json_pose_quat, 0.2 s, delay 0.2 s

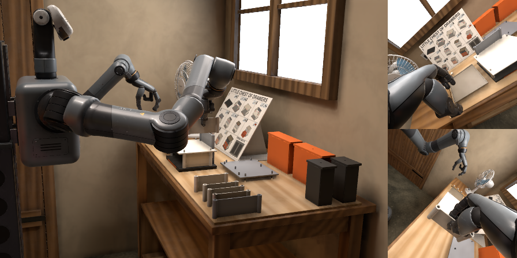R 557 -47 977, 0 8 -100, 1 100 8, 0, tips 17 41 123, 24 55 124, 6 54 124, -13 42 57. L 478 398 960, 0 0 -100, -100 0 0, 50, tips 17 -13 124, 27 -80 125, 6 -80 124, -13 -40 67. Base. Camera 0 -1383 1262, 36 91 -21, 93 -36 1
{"right": {"position": [0.557, -0.047, 0.977], "rotation": [0.001, -0.005, -0.999, -0.039], "gripper": 0.000, "thumb": [0.017, 0.041, 0.123], "index": [0.024, 0.055, 0.124], "middle": [0.006, 0.054, 0.124], "ring": [-0.013, 0.042, 0.057]}, "left": {"position": [0.478, 0.398, 0.960], "rotation": [0.000, -0.707, 0.707, 0.000], "gripper": 0.050, "thumb": [0.017, -0.013, 0.124], "index": [0.027, -0.080, 0.125], "middle": [0.006, -0.080, 0.124], "ring": [-0.013, -0.040, 0.067]}, "base": [0.000, 0.000, 0.000]}

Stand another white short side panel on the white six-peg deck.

{"right": {"position": [0.569, 0.050, 0.978], "rotation": [0.000, -0.005, -0.999, -0.040], "thumb": [0.020, 0.065, 0.112], "index": [0.023, 0.043, 0.119], "middle": [0.006, 0.043, 0.118], "ring": [-0.013, 0.041, 0.057]}, "left": {"position": [0.479, 0.398, 0.960], "index": [0.026, -0.080, 0.125], "middle": [0.006, -0.080, 0.125]}}
